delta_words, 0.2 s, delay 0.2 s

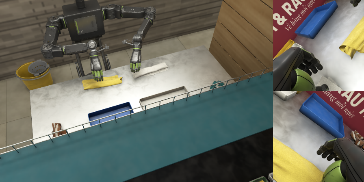R -289 1224 1164, 3 100 -9, 25 -9 -96, 73, tips 15 3 124, 21 91 125, 4 91 125, -13 91 122, -28 92 108. L -49 1234 1238, -3 99 -17, 18 17 97, 33, tips 15 -23 124, 21 -71 125, 4 -71 125, -12 -71 121, -27 -73 110. Base. Camera 2164, -2 77 64, 100 2 0

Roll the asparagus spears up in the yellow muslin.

R right 8 down 14 near 11 tipaway 2 cw 1 close 4t500504500i500498500m500499500r500498500l500499500 L right 0 open 1i500499500m500500500r500500500l500500500 B500500500
